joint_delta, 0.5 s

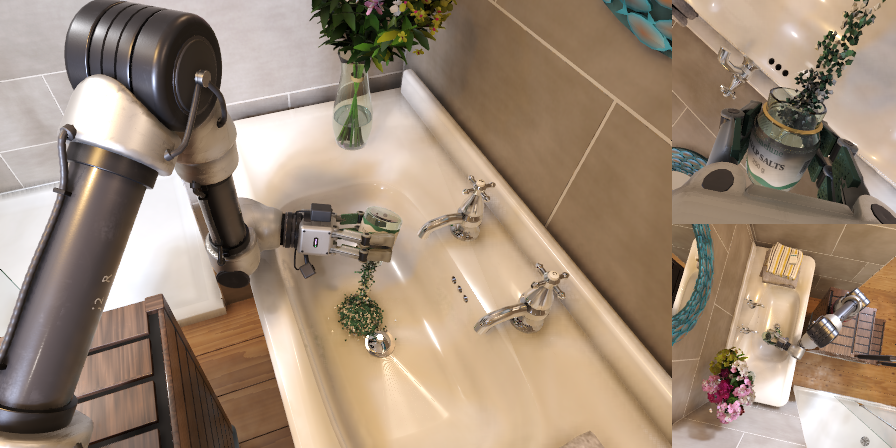R joints -52 51 128 -109 82 153, 766 223 883, 94 -32 -12, 25 87 -42, 66. Camera 516 -232 1522, 22 61 -76, 94 -33 1

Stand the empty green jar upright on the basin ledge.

R490500507509528656486
